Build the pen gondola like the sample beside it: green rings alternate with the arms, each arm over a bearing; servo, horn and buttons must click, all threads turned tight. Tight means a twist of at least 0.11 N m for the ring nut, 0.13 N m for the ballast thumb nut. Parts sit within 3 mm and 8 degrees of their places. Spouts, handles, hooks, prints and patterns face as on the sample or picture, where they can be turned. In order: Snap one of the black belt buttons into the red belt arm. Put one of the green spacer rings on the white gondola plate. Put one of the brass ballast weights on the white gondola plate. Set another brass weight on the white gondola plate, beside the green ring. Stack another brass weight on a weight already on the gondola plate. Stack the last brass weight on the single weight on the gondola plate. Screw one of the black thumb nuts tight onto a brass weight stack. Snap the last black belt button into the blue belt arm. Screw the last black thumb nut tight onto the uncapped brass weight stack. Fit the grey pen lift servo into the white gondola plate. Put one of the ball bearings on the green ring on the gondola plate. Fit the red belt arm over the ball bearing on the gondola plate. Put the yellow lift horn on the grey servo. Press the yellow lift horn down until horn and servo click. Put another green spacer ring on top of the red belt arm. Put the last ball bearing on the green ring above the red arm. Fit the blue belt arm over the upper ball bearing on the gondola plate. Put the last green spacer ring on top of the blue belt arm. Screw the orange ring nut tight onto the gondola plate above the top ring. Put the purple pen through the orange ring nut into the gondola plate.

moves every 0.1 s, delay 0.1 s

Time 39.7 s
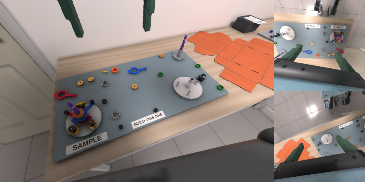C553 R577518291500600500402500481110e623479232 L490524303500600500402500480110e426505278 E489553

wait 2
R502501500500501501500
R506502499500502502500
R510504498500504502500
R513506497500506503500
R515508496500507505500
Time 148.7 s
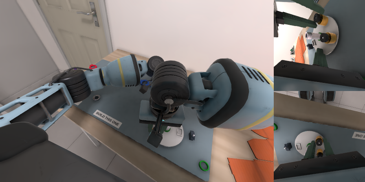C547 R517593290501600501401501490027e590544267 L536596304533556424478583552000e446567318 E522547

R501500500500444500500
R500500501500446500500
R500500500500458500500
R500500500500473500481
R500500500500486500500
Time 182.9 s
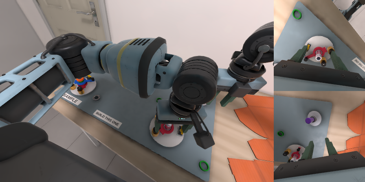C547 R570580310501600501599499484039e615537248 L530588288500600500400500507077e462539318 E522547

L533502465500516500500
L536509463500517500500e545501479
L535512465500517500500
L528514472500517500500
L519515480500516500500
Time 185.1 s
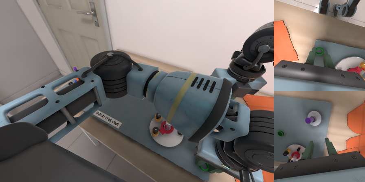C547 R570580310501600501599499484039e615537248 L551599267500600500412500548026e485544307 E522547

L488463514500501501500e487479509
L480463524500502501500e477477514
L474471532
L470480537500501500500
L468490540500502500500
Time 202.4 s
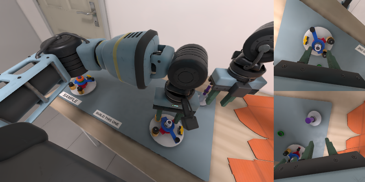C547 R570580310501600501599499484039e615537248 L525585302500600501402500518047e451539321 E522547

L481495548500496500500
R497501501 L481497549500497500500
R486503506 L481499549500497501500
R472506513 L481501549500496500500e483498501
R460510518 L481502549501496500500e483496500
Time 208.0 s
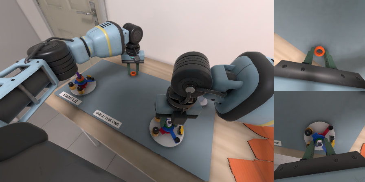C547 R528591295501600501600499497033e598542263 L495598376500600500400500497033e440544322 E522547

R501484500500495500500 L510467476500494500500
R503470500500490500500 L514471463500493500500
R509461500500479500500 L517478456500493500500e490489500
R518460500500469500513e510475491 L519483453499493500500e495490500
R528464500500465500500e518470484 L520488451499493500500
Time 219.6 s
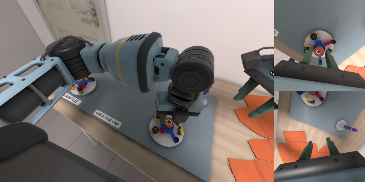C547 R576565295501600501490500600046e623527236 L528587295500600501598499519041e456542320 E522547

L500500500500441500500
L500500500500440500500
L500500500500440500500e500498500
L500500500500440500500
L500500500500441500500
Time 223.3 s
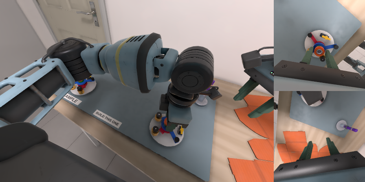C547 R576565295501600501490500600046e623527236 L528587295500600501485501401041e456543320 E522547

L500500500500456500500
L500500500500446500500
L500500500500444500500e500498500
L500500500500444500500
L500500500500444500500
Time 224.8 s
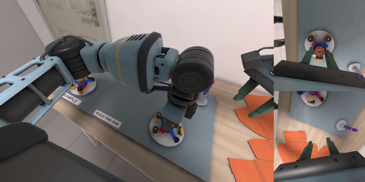C547 R576565295501600501490500600046e623527236 L528587295500600501533499594041e456542320 E522547

L500500500500443500500
L500500500500443500500
L500500500500444500500e500498500
L500500500500444500500
L500500500500444500500
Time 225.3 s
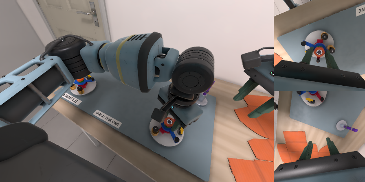C547 R576565295501600501490500600046e623527236 L528587296500600501435499576041e456541320 E522547

L500500500500444500500e500497500
L500500500500444500500
L500500500500446499500
L500500500500458499500
L500500500500473500481
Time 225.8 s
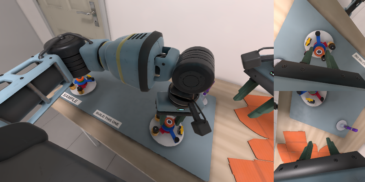C547 R576565295501600501490500600046e623527236 L528587296500600501401500485041e455540320 E522547

L500500500500486500500
L500500500500494500500
hold
hold
L500500500500523500500e500498500
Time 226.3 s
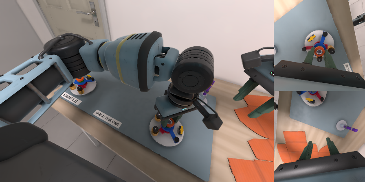C547 R576565295501600501490500600046e623527236 L528587296500600501406500466032e455540320 E522547

L500500500500546500500
L500500499500554500500
L500500500500555500500
L500500500500555500500e500499500
L500500500500555500500
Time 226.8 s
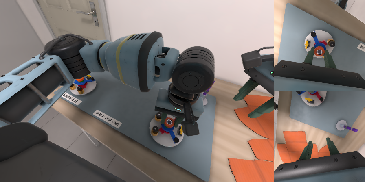C547 R576565295501600501490500600046e623527236 L528587295500600501412500548032e456541320 E522547

L500500500500555500500
L499500500500555500500
L499500500500555500500e499499500
L500500501500555500500
L500500501500555500500
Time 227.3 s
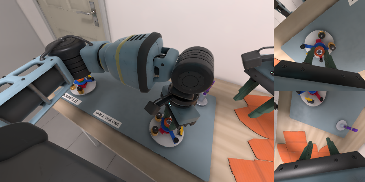C547 R576565295501600501490500600046e623527236 L528587295500600501495499600032e455541320 E522547

L500500500500555500500
L500500500501555500500e500499500
L500500500501556500500
L500500501500555500500
L500500501500555500500
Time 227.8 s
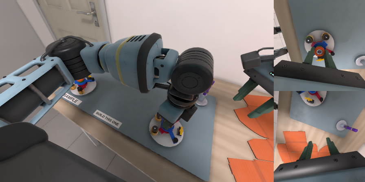C547 R576565295501600501490500600046e623528236 L528587295500600501583499555032e456543320 E522547

L500500501500555500500e500498500
L501500500500555500500
L501500500500555500500
L500500500500553500500
L500500500500541500500
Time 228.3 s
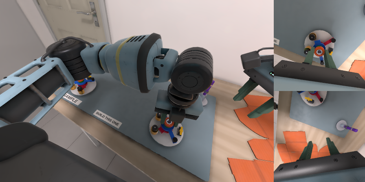C547 R576565295501600501490500600046e623528236 L528587296500600501591500458032e456543320 E522547

L500500500500528500500e500498500
L501500499500522500500
L501500499500520500500
L500500500500512500500
L500500500500504500500
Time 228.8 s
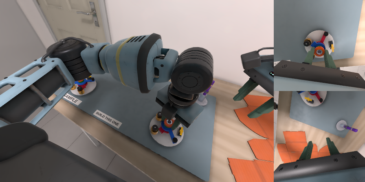C547 R576565295501600501490500600046e623528236 L528587295500600500560500420032e456543320 E522547

hold
hold
L500499500500500500510
L500499500500500500509
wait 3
L500498500500499500500
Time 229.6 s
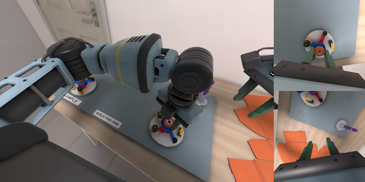C547 R576565295501600501490500600046e623528236 L528587296500600500559500419041e456543320 E522547

L500492500499492498500
L500485500497483495500
L497484501495475492500
R497501500 L493488502493470490460e472500505
R483504500500497500500 L489494503491468490500e468506504
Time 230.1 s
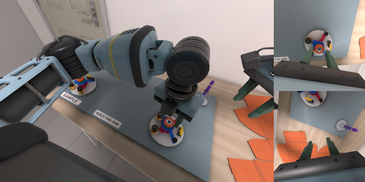C547 R575565295501600501490500600046e623528236 L527582296510599497579490440041e448542322 E522547

R468508500500494500497 L487499504490468491500e464512503
R456512500500493499500 L486505504488468492500e463516501
R449514500500493500500 L487507504486468492500
R446515500500493500500 L488509504485469493500
R447516500500493500500 L488510504484470493500
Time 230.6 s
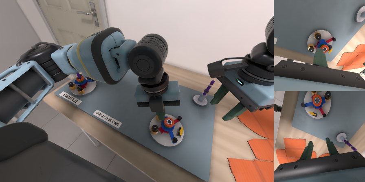C547 R555571295501600501480499598043e613529249 L520583298531594488595468499000e428551322 E522547

R448518500500493500500 L489512503483470494500
R450519500499494501500 L491512503482471494500
R459519499499494501500e473504521 L493512502480471495500
R471517499500493500500e481505514 L495512502479472495500
R485511500e489505508 L497511500478473496500
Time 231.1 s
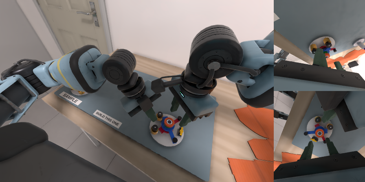C547 R530581295502600500467500595043e598532262 L515589299551584480574469559000e411561316 E522547

L499509500477474496500
L501507500476475497500e481512489
L501505500477478497500e484508490
L500503500485486498500
L500501500
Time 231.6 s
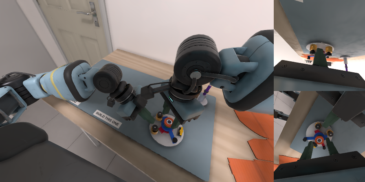C547 R527583295502600501465500594043e597532263 L515593300567570474538498592000e402567311 E522547

hold
hold
R501502500 L501500504
R501505500 L501500507
R502506500500500501500 L501500505
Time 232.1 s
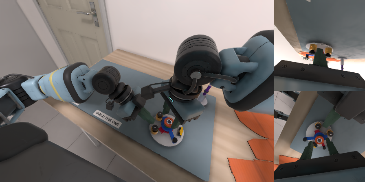C547 R528583295502600501465500594043e597533263 L515593301567569474536499593000e402567311 E522547

R502506501
R501506501 L500500500
R500508500
R500507500
R500506500
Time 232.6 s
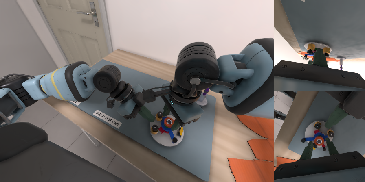C547 R528587295501600500465500594043e598535262 L515593301567569474537499593000e402567311 E522547

R500504500
R500502500500500500478
hold
hold
R500499500
hold
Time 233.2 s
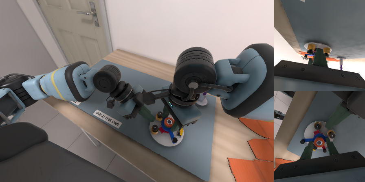C547 R528588295501600500465500594043e598536262 L515593301567569474537499593000e402567311 E522547

hold
hold
hold
L503503499
L505506498
L506507498
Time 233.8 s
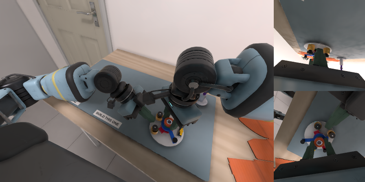C547 R528588295501600500465500594033e598536262 L516595301567569474537499593000e403568311 E522547

L505506498
L503506499
L501505500
L500504500
L499504500
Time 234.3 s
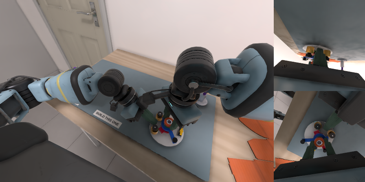C547 R528588295501600501465500594033e598536262 L518597301568569474537499593000e405570311 E522547

L499505500
hold
hold
R500500500500521500500
R500500500500542500500
R500500500500550500500
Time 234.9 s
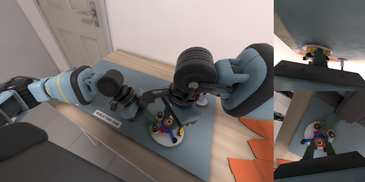C547 R528588295501600501486499599033e598536262 L518597301568569474537499593000e404570311 E522547

R500500500500550500500e499494500 L499504500
R500501501500551500500
R500503501500551500500
R500504501500551500500
R500506501500549500500
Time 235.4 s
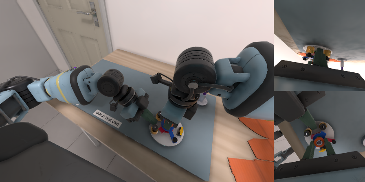C547 R528588295501600501572499570033e598534262 L517597301568569474537499593000e404570311 E522547

R500506501500538500500 L500503501
R500506501500527500500
R500506501500522500500e500499500
R500506501500520500500e500499500
R500506501500512500500
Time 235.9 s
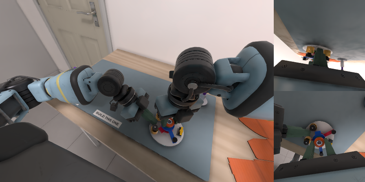C547 R528588295502600501599498517033e598532262 L518596301568569474537499593000e404570311 E522547

hold
hold
R500506501500512501500
R500506501500521501500 L499504500
R500506501499516500500
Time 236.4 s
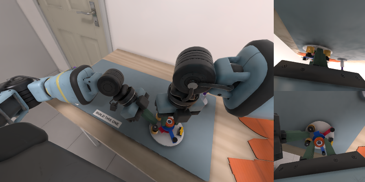C547 R528588295501600501600499499033e598532262 L518596301568569474537499593000e404570311 E522547

hold
hold
R501503501 L500501501
R501501501500500500510 L499498501
R501500501500500500508 L496494502
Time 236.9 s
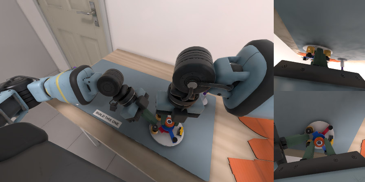C547 R528588295501600500599499490033e598532262 L517596301567569474537499593000e404569311 E522547

L493490503501500502500
R500499500 L489482504504501510500
L485474505508501520540e517465517
R500500500 L474470507510500525540e516457516
R500498500 L462471509510499525540e507458510
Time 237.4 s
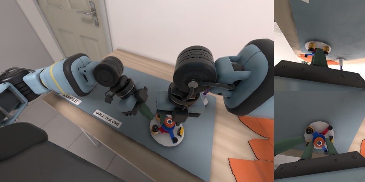C547 R528588295501600500599499489041e598532262 L511587303552583480537499593012e408556316 E522547

R500486501 L452477512510500525540
R503471503500501500483 L448485513510500525536
R512462509 L454495512510500526500
R520461515500501500500 L464503510509500524500
R528467521 L480504506506500515500
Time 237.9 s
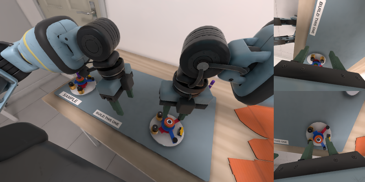C547 R531575298501600500599499488041e599525260 L487578308509600497537499593070e409543318 E522547

R534474525500501500500e509487490 L493502502502500506500
R537481528
R539485529501501500500
R540491530
R540493531500501500500
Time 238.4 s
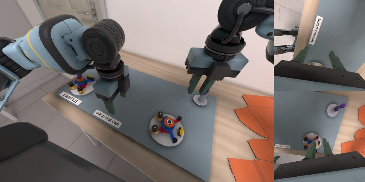C547 R550563312501600501599499487024e603522256 L484579309500600501537499593070e409542318 E522547

R541498530
R539502529500501499500
R532507524501502499500
R523509518
R512507510
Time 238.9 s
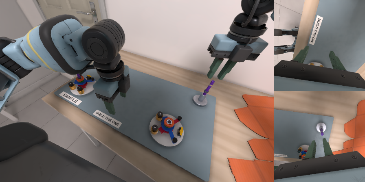C547 R570564327501600500599499484024e602524258 L484579309500600501537499593070e409542318 E522547

hold
hold
hold
R500505499
R499511498
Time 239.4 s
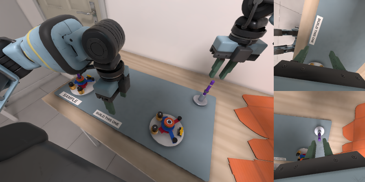C547 R572565328501600501599499484024e602525258 L484579309500600501537499593070e409542318 E522547

R499517498499500500500
R499519499
R500518500
R500515500500501500483
hold
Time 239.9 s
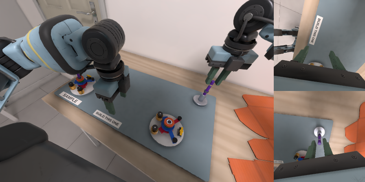C547 R571574328501600500599499484023e603529258 L484579309500600501537499593070e409542318 E522547

hold
hold
hold
R500500500500499500496
R500497500
R500484500
